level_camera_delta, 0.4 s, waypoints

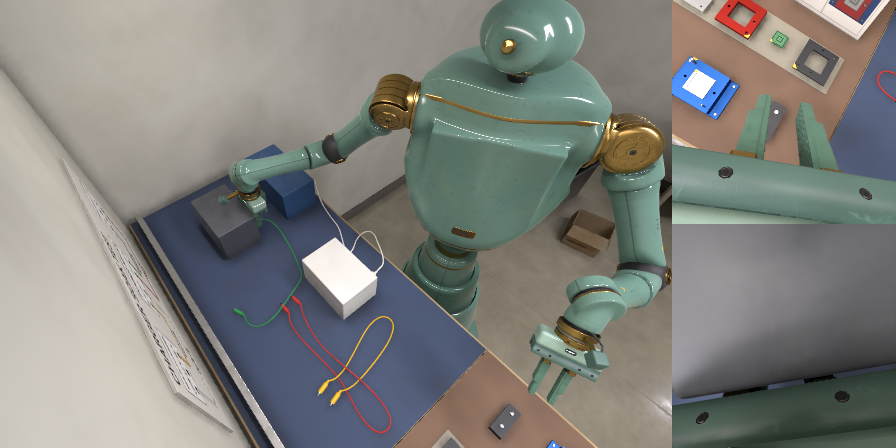R -305 922 778, -5 100 -4, -64 0 77, 24. L 379 763 188, -33 76 -55, -86 0 51, 24. Base. Camera 1778, -3 77 63, 100 3 0

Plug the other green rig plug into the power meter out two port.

R510441487500508502500 L500500500 B500500500
